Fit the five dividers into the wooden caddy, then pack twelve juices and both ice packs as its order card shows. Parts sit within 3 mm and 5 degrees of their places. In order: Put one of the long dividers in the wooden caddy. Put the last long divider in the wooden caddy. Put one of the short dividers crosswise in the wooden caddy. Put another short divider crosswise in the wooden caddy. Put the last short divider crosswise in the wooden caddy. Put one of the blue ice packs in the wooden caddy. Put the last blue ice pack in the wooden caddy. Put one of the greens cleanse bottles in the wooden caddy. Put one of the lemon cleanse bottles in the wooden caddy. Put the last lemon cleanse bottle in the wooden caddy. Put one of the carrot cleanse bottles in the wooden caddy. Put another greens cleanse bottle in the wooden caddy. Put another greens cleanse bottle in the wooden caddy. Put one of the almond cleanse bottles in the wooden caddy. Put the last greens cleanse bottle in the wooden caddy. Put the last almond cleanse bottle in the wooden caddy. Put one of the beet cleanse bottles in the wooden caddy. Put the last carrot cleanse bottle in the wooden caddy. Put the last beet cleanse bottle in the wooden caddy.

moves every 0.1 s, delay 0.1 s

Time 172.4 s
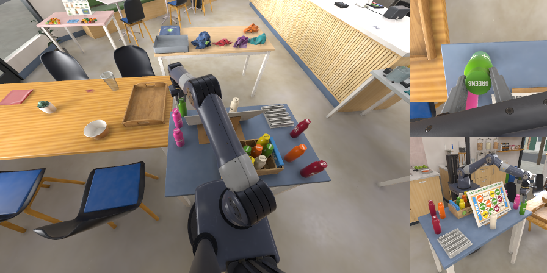C558 R462658420496599512594500533036e501575340 E494557

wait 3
R503488498
R506475496
R514460491501501500500
R522453484500502500500
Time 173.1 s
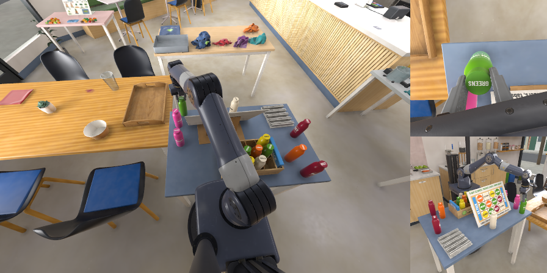C558 R463654419496599512594500533035e502572339 E494557

R530453479500502500500
R535458476500502500500
R537462474500502500500
R537462474500503500500
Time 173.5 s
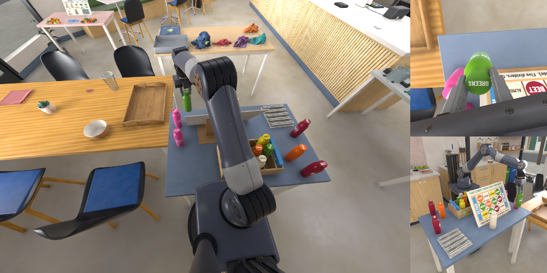C558 R475635411496599513595500530035e510555329 E494557

R537462474500503500500
R537462474499503500500
R537462474499503500500
R537462474500503500500
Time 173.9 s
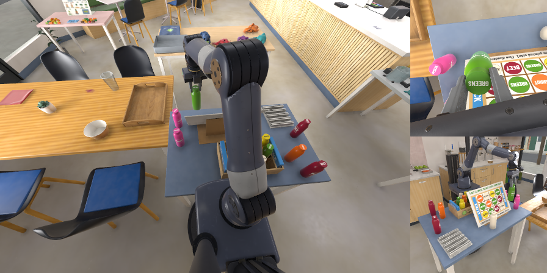C558 R490619400496599513596500526035e520540315 E494557

R537461474500502500500
R537461474500502500500
R537463475500503500500
R537462474500503500500
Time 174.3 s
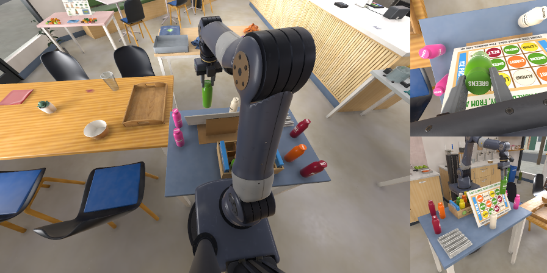C558 R506604389497599513597500523035e528531301 E494557

R537462474500503500500
R537463474500503500500
R539467473500503500500
R541472472500503499500
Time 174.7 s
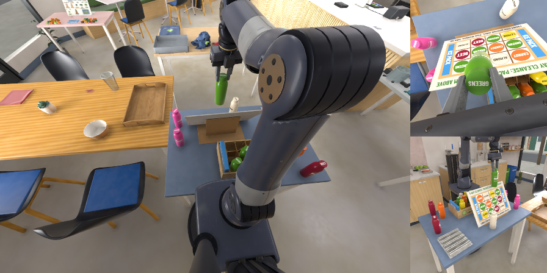C558 R521588378497599513598500519035e534526287 E494557

R545481469499503499500
R547491468499503500500
R547499468500503500500
R546506468500503499500
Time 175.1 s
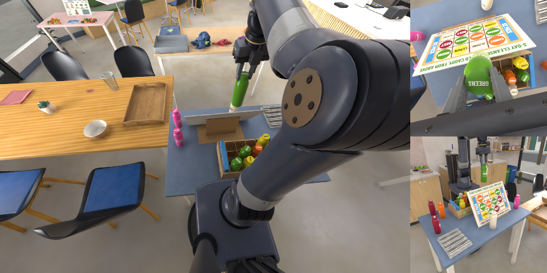C558 R542580363498599513599501514035e537524271 E494557

R539522472500503499500
R531537478
R524547484499502500500
R519551488
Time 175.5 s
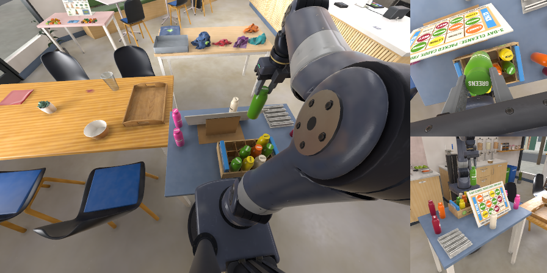C558 R558592353499599513599500510035e536524265 E494557

R516553489
R515553489500501500500
R513553490
R510551492500501500500
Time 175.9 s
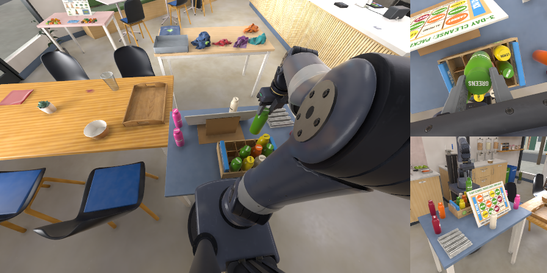C558 R564612349499599513600500509035e537524268 E494557

R506541495
R503527497
R501512499
hold
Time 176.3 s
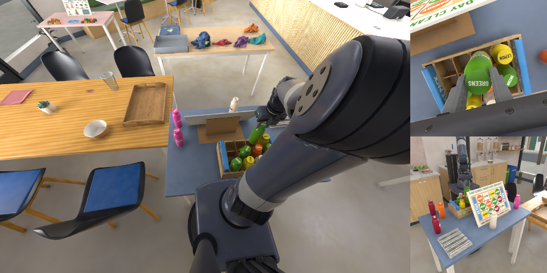C558 R567630347499599513600500508035e540525275 E494557

hold
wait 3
R500499501
hold
hold
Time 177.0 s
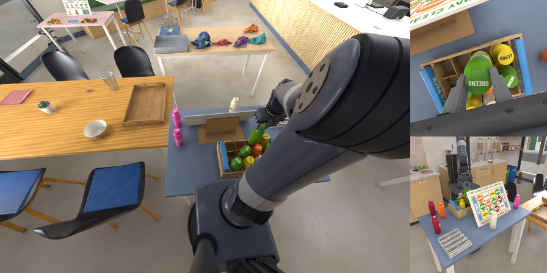C558 R567631347499599513600500508035e541525276 E494557

hold
R500504498
R500510497
R500517498
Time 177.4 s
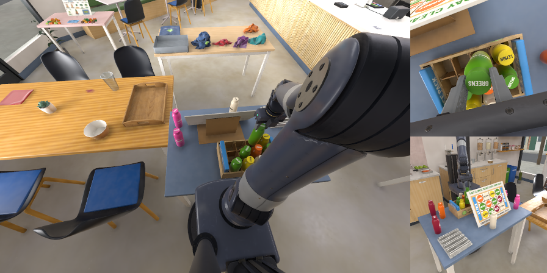C558 R567634346499599513600500508035e541525277 E494557

R500523499
R500526499
R500528499
R500527499
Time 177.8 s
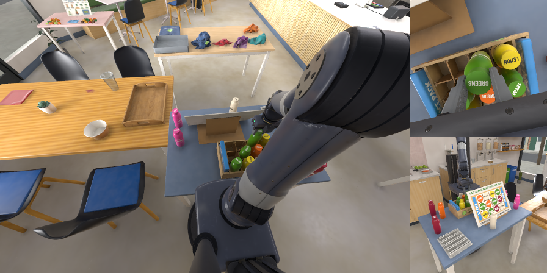C558 R567645346499599513600500508035e544526285 E494557

R500525499
R500521499
R500516499
R500510499
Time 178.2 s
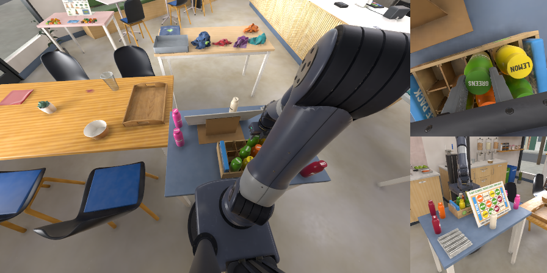C558 R567654346499599513600500508035e547528292 E494557

R500506500500500500514
R500503500
hold
hold
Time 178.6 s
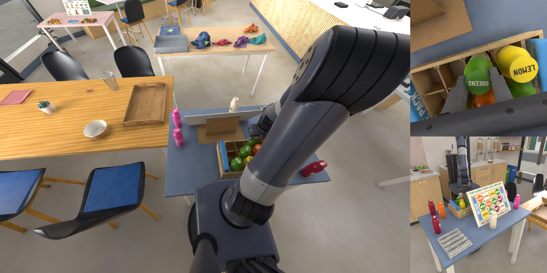C558 R567657346499599513600500508035e549529295 E494557

hold
hold
hold
hold
R500488500
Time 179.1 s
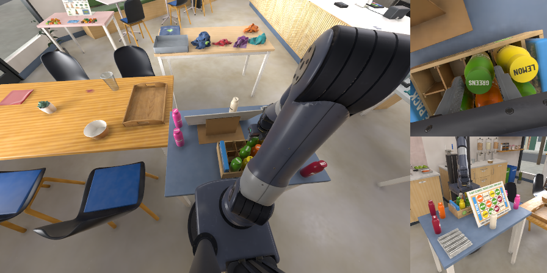C558 R567657346499599513600500508049e549529295 E494557

R500474500
R500459499
R500450500
R500445504
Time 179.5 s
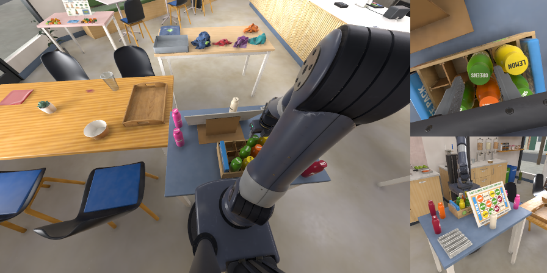C558 R566644346499599513600500508049e543526282 E494557

R499446509
R496454522498500500500
R493466537497500500500
R491481549497500500500
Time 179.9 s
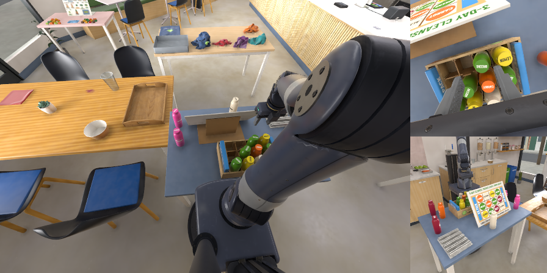C558 R565622353499599512600500508049e541525278 E494557

R490494553497500500500
R489502554497500500500
R489507555498500500500
R489510554498500500500
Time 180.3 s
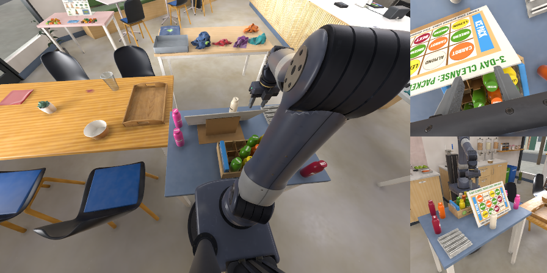C558 R561619372499600507600500508049e543528293 E494557

R490511553498500500500
R490511553498500500500
R490513553498500500500
R490518550498500500500
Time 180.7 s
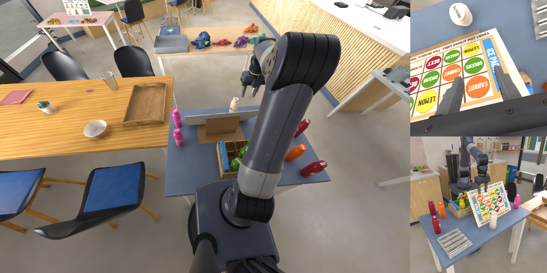C558 R556624399500600503600500507049e544542320 E494557

R490525547498500500500
R492533539499500500500
R494539530499500500500
R497535517
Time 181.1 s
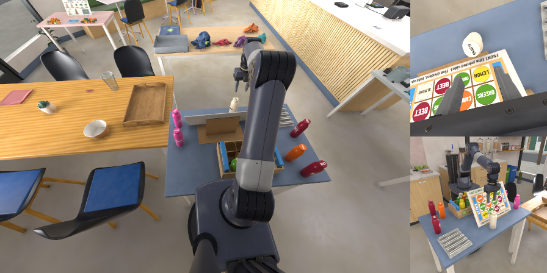C558 R552637418500600499600500507049e544560338 E494557

R499526507
R500512501
hold
hold
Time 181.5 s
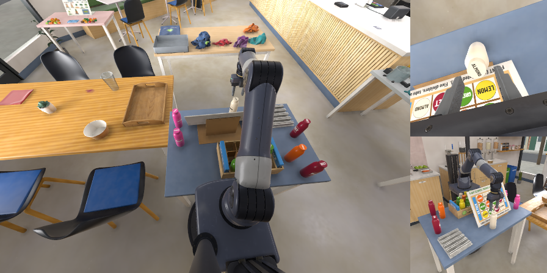C558 R551646421500600499600500507049e544564341 E494557

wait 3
R501499498
hold
R501499498
hold
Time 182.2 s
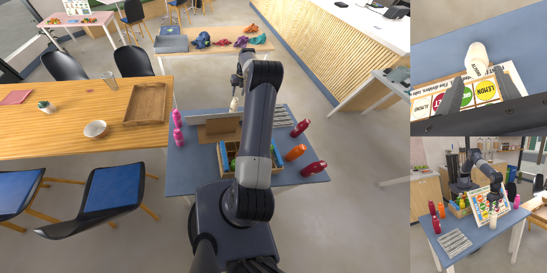C558 R552646421500600499600500507049e544564341 E494557

hold
R498509498
R496519498
R496524499
R499522499
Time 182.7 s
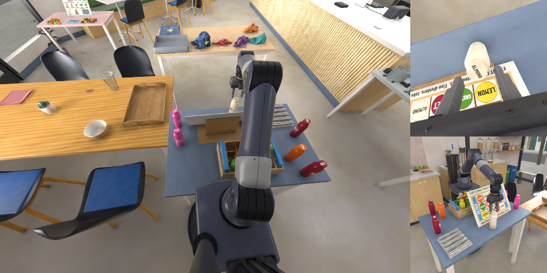C558 R551650421500600499600500507049e544565342 E494557

R500517498
R500510499
R500504499
hold
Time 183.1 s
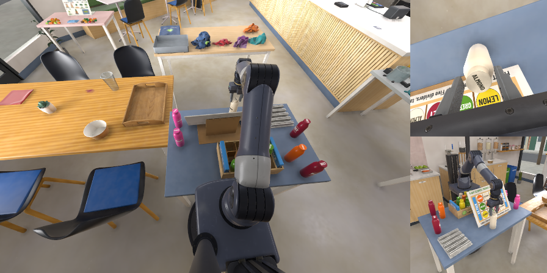C558 R550658421500600499600500507049e544567344 E494557

hold
hold
R500499499500500500460
R500499499500500500460
R500499500500500500460
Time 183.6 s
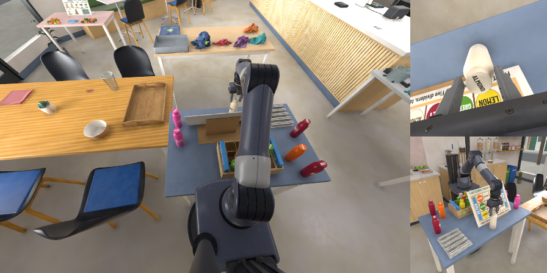C558 R550658421500600499600500507049e544567343 E494557

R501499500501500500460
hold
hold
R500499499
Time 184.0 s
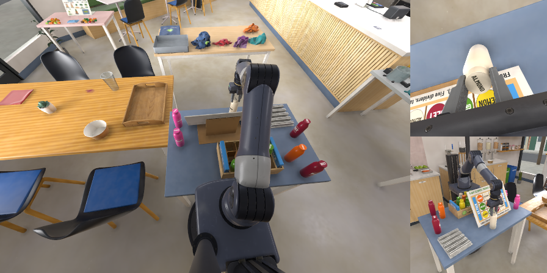C558 R550658421500600500600500507035e544567343 E494557

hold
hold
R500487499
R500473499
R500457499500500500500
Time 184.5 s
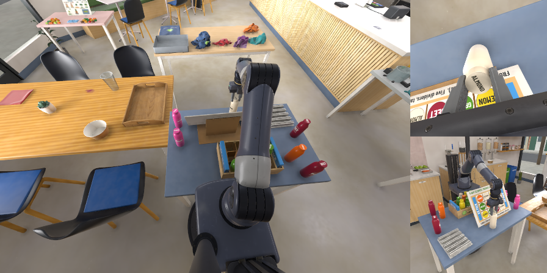C558 R550655421500600499600500507035e544567343 E494557

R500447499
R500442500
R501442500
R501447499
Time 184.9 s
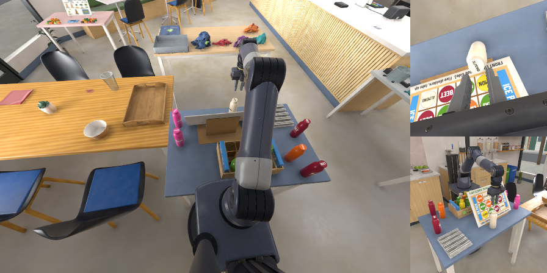C558 R550633421500600499600500507020e543560339 E494557

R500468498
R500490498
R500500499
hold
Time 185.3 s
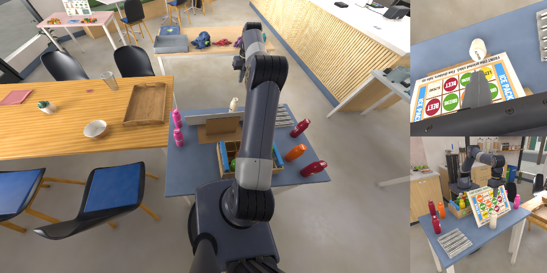C558 R550621421500600499600500507000e543558337 E494557

R500499498500500500540
R500504497500500500540
R499510497500500500540
R498523497500500500540
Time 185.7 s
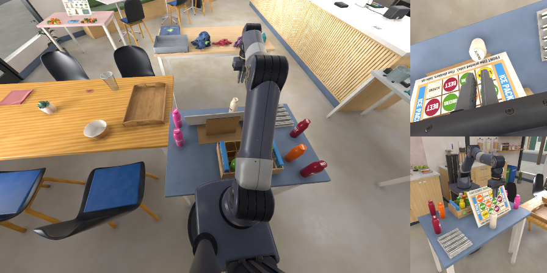C558 R550623420500600499600500507015e543558337 E494557

R499535498500500500532
R500541498
R500540498
R500531498
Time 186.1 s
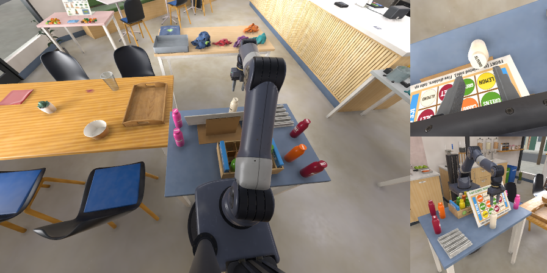C558 R550638420500600499600500507050e543560338 E494557

R500519499
R500509499
R500503499
hold
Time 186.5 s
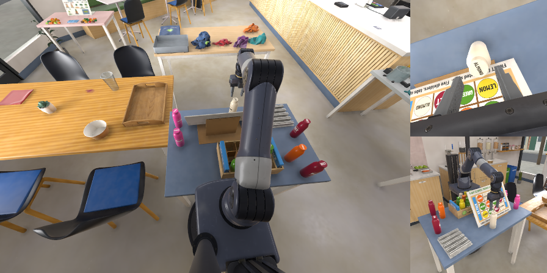C558 R550646420500600499600500507051e543562340 E494557

hold
R501509499
R501520499
R501525499
R500522499
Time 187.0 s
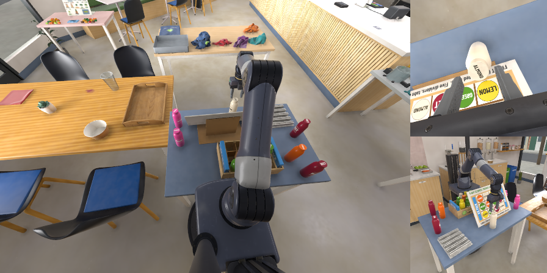C558 R550650420500600499600500507051e543564341 E494557

R500516498501500500500
R500510498
R500504499
hold
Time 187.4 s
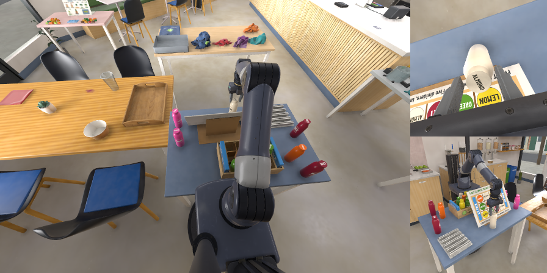C558 R550658420500600499600500507051e544566343 E494557

hold
hold
R500499499500500500460
R500499499500500500460
R501499499500500500460
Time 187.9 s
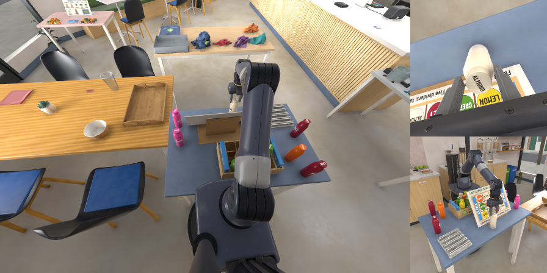C558 R550658420500600499600500507044e544566343 E494557

R501499499500500500460
hold
hold
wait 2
R500488499
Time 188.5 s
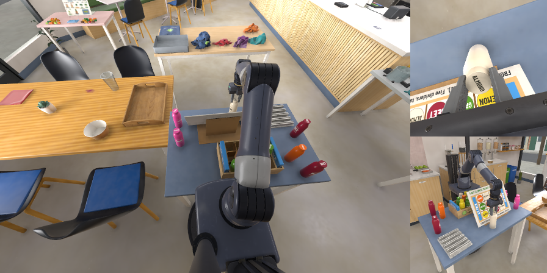C558 R550658420500600499600500507035e544566343 E494557

R500474499
R500457500
R500446500
R500441499
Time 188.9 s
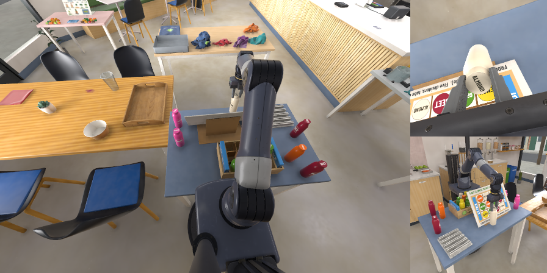C558 R550645420500600499600500507035e543563340 E494557

R500442499
R500442499
R500443498
R499445490
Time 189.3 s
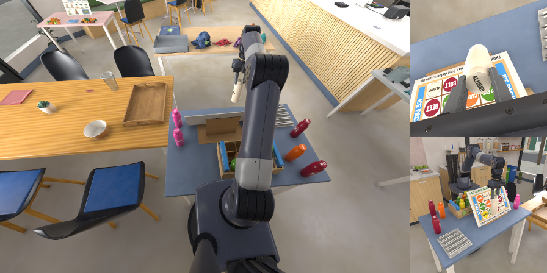C558 R550617419500600499600500507035e543556336 E494557

R497449480
R495454467
R493463458
R492471452
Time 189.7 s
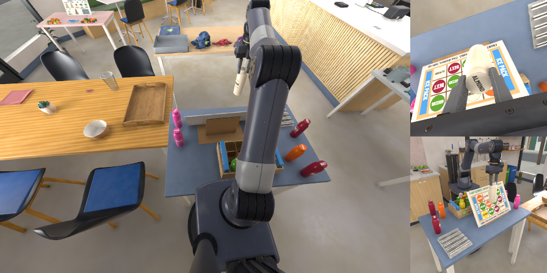C558 R548600409500600499600500508035e542548328 E494557

R491477448
R491482446
R492485446
R492486445
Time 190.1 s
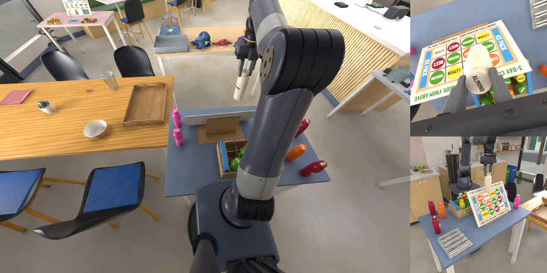C558 R544591387500600500600500507035e539533306 E494557

R491487444
R491491444
R491496444
R491504446
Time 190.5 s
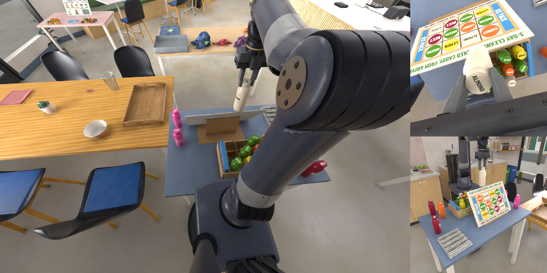C558 R540587360500600500600500507035e537525277 E494557

R492515449
R494532463
R496545477
R499552490
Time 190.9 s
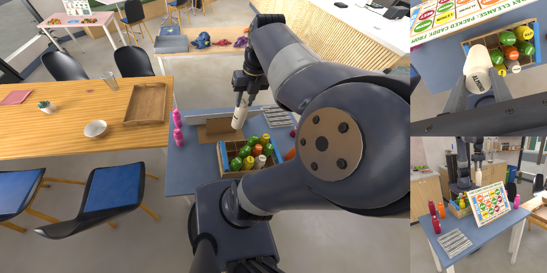C558 R537600344500600500600500507035e536524262 E494557

R500554496
R501555499
R500552499
R500540500
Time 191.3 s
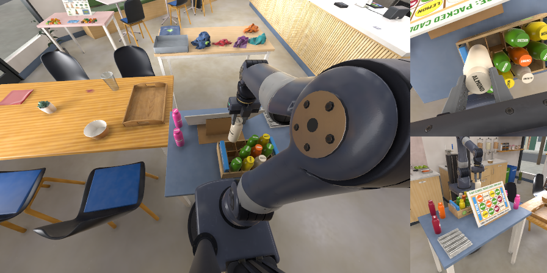C558 R537621343500600499600500507035e536524268 E494557

R501526500
R501512499
hold
hold
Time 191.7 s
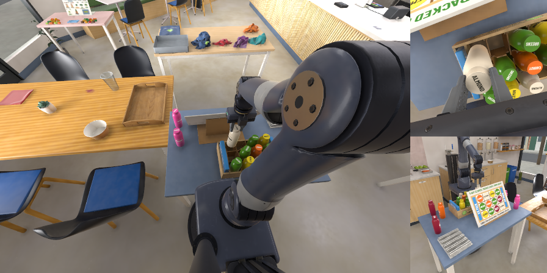C558 R537632343500600499600500507035e537524275 E494557

hold
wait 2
R500500501
hold
hold
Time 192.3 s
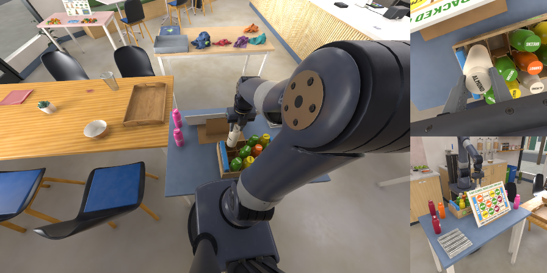C558 R537632343500600499600500507035e537524275 E494557

R501499500
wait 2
R501503499
R501509499
R500517499
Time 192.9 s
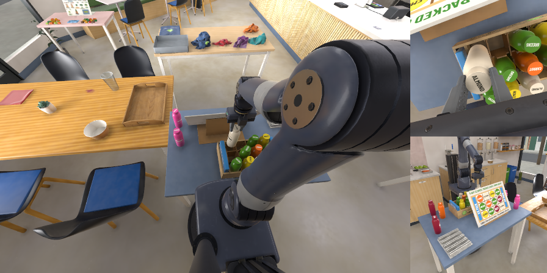C558 R537633343500600499600500507035e537525277 E494557

R500523500
R500527500
R501527500
R501526499
